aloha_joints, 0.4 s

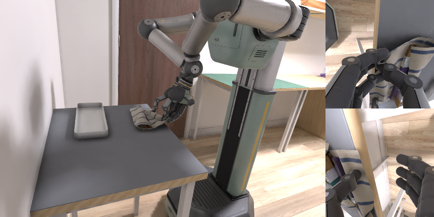R joints 83 8 -131 130 -81 -63 45, 378 -84 -8, 56 9 -82, -83 6 -56, 59, tips 0 -41 145, 23 36 147, 0 36 147, -23 36 147. L joints 96 14 -122 128 -65 -34 21, 405 59 35, 35 -6 -93, 94 2 35, 0, tips 0 4 144, 23 5 144, 0 -12 150, -23 6 144. Torso joints 711. Base. Camera 759 764 380, -39 -85 -36, -92 38 9
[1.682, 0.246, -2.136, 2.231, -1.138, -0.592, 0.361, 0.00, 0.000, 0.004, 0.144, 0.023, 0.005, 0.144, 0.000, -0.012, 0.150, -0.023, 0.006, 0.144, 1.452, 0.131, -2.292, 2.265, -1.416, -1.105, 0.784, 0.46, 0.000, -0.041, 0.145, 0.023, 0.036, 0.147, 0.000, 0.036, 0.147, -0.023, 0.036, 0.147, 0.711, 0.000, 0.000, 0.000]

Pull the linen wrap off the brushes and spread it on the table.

[1.685, 0.247, -2.133, 2.234, -1.139, -0.589, 0.363, 0.00, 0.000, -0.008, 0.138, 0.023, 0.005, 0.144, 0.000, 0.004, 0.143, -0.023, 0.006, 0.144, 1.544, 0.159, -2.275, 2.319, -1.313, -0.994, 0.689, 0.40, 0.000, -0.032, 0.145, 0.023, 0.035, 0.147, 0.000, 0.036, 0.147, -0.023, 0.035, 0.147, 0.710, 0.000, 0.000, 0.000]
